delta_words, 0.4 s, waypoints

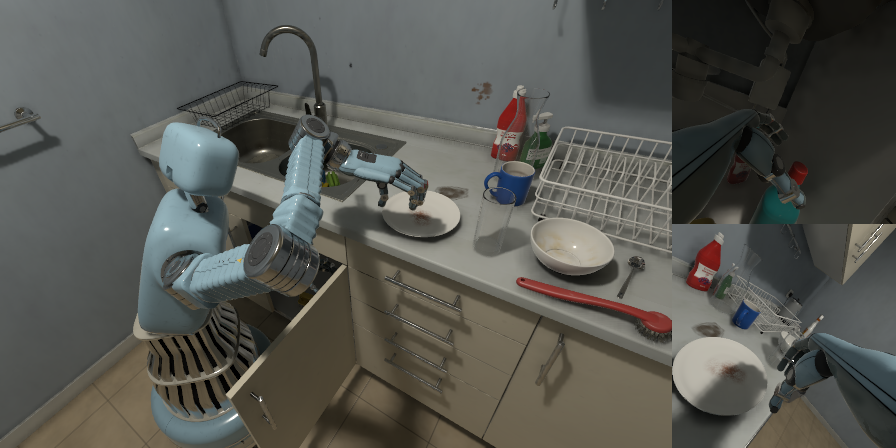R 99 474 649, 13 99 -2, 97 -13 -19, 53, tips 16 55 128, 25 124 128, 6 124 127, -11 125 122, -28 127 106. L -131 1024 909, 73 45 -51, -61 9 -79, 98, tips 16 -31 128, 25 -146 128, 6 -146 128, -12 -147 122, -27 -149 106. Camera 1450, -5 63 77, 100 8 0

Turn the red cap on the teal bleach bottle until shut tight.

R right 0 open 1t500499500i500500500m500500501r500500500l500500500 L left 7 up 40 near 1 tipaway 0 open 1t500500500i500499500m500499500r500500500l500500500
